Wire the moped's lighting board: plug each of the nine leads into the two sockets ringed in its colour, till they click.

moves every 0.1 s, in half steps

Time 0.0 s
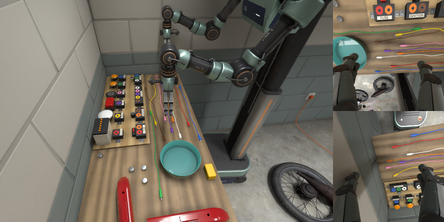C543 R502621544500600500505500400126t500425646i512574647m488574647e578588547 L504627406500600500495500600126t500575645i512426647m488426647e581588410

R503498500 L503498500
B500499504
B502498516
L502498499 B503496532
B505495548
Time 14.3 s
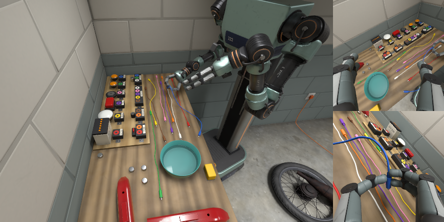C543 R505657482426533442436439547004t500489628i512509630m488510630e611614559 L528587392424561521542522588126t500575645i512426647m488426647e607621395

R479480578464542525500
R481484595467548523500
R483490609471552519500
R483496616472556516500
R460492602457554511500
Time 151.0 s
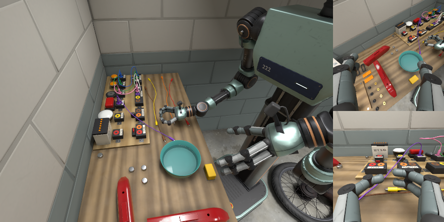C543 R494661415402512484484496599016t500483629i512516630m488516631e616625460 L541587314424561521542522588126t500575645i512426647m488426647e620621316

hold
R503492497490500501500
R509484489476500499500
R526480465459502495500
R541482444450500490500
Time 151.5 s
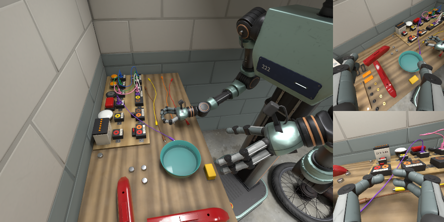C543 R497658410402511483485517597016t500483629i512516630m488516631e618624458 L541587315424561521542522588126t500575645i512426647m488426647e620621317

R545492438460476484500
R537502448482450481500
R525510468507434481500
R514510483521432485500
R511506485525436484500
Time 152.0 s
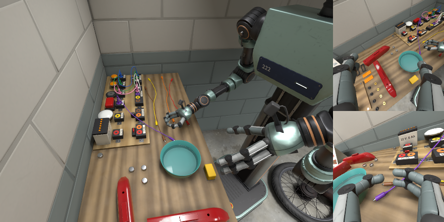C543 R505660399423526442447526581016t500483629i512516630m488516631e617622470 L541587315424561521542522588126t500575645i512426647m488426647e620621316

R510502484522448479500
R511504485513466466500
R510504487505484454500
R507504489502498446500
R505504490504514439500
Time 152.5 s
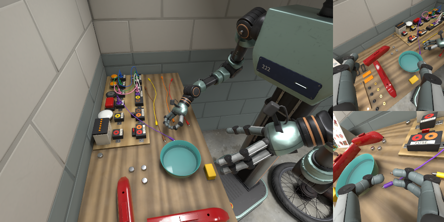C543 R507662395451553431444541572016t500483629i512516630m488516631e601620481 L541587314424561521542522588126t500575645i512426647m488426647e620621317

R505506493505526435500
R504508492513538429500
R502510493523544428500
R502510490531550429500
R504512489537554429500
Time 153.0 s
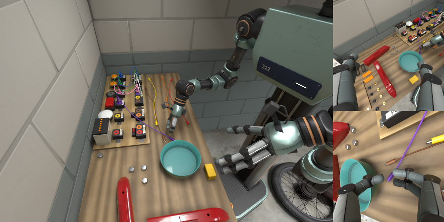C543 R507666393473587458504544590016t500483629i512516630m488516631e590628464 L541587315424561521542522588126t500575645i512426647m488426647e620621317

R505512488539556438500
R505512488538556446500
R506512492535548457500
R506512495530540467500
R505512496522530479500
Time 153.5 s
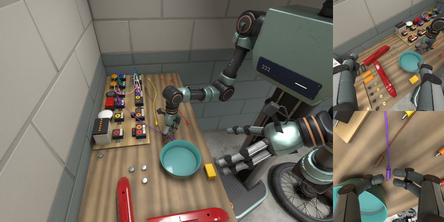C543 R509669392501600492554506584016t500483629i512516630m488516631e577628435 L541587314424561521542522588126t500575645i512426647m488426647e620621317

R503512497514518488500
R503508500508510494500
hold
hold
R502510499500502503500
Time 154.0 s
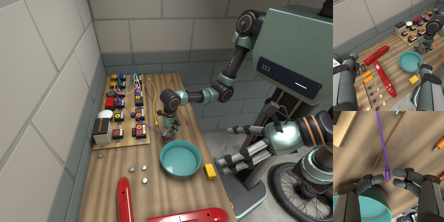C543 R509671392505600497559500580016t500483629i512516630m488516631e575628431 L541587314424561521542522588126t500575645i512426647m488426647e620621317

R502520499500504503500
R504528499
R503526500498502501500
R503522500
R501516502
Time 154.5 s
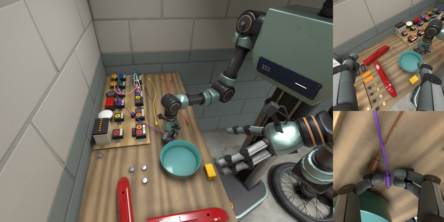C543 R509678391504600497561501579016t500483629i512516630m488516631e576628432 L541587314424561521542522588126t500575645i512426647m488426647e620621317

hold
R501502502
Rt500504500i500496500m500496500
Rt500505500m500495500
Ri500496501m500495500
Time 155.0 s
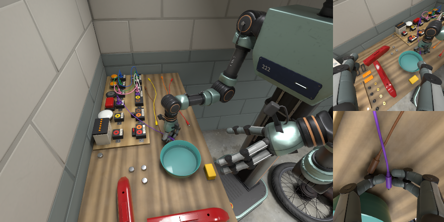C543 R509678391503600496561501579010t500486629i512513630m488513631e577628432 L541587314424561521542522588126t500575645i512426647m488426647e620621317

Rt500504500i500496501m500495500
Rt500498500i500496501m500501500
Ri500495501m500501500
Rt500504497i500497498m500495497
Rt500511494i500495497m500491496
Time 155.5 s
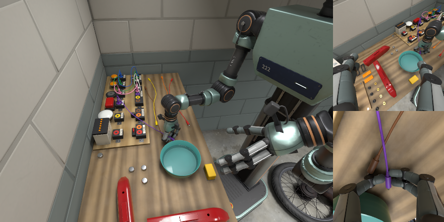C543 R509678391503600497561501579007t500486629i512509630m488512630e577628432 L541587314424561521542522588126t500575645i512426647m488426647e620621317

Rt500515491i500493495m500488494
Ri500491495m500488494
hold
Rt500512493
hold
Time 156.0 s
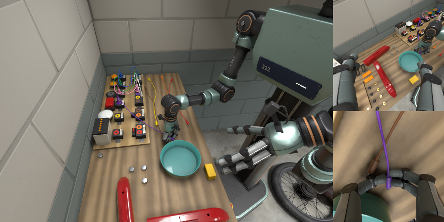C543 R509678391503600496561501579004t500489628i512509629m488511630e577628432 L541587314424561521542522588126t500575645i512426647m488426647e620621317

hold
hold
hold
hold
hold
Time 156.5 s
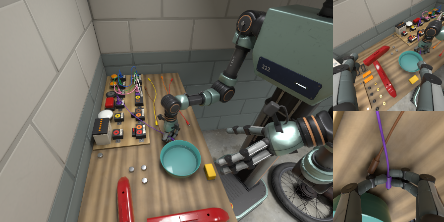C543 R509678391503600496561501579004t500489628i512509629m488511630e577628432 L541587314424561521542522588126t500575645i512426647m488426647e620621317

hold
hold
hold
hold
hold
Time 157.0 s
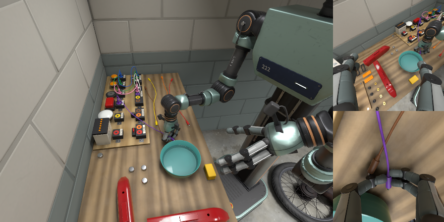C543 R509678391503600496561501579004t500489628i512509629m488511630e577628432 L541587314424561521542522588126t500575645i512426647m488426647e620621317

hold
hold
hold
hold
hold
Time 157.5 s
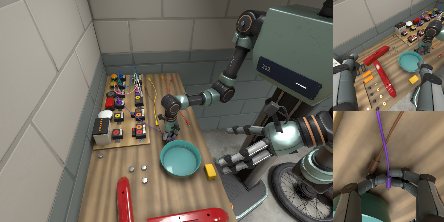C543 R509678391503600496561501579004t500489628i512509629m488511630e577628432 L541587314424561521542522588126t500575645i512426647m488426647e620621317

hold
hold
hold
R495488507500498503500
R489474518497494505500
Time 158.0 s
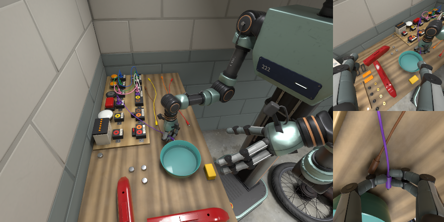C543 R509677392502600496560501580004t500489628i512509630m488511631e576628432 L541587314424561521542522588126t500575645i512426647m488426647e620621317

R474466543490484513500
R463466568483472523500
R461474583476458534500
R463478586471450543500
R472484579471452546500
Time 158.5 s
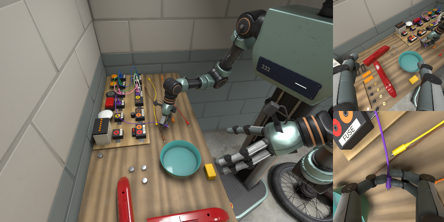C543 R499670410480595475528530591004t500489628i512509630m488511631e576627462 L541587315424561521542522588126t500575645i512426647m488426647e620621316

R479486568471458546500
R484488561474460546500
R485488557476460549500
R485488557480464551500
R485488557483472554500
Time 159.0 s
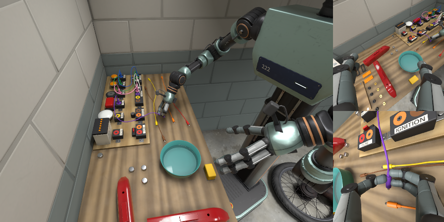C543 R494667424458574447479549585004t500489628i512509630m488511631e578604502 L541587315424561521542522588126t500575645i512426647m488426647e620621316

R486486554483486551500
R487488553481504542500
R486488551478518532500
R487488553475528526500
R487486559476532528500
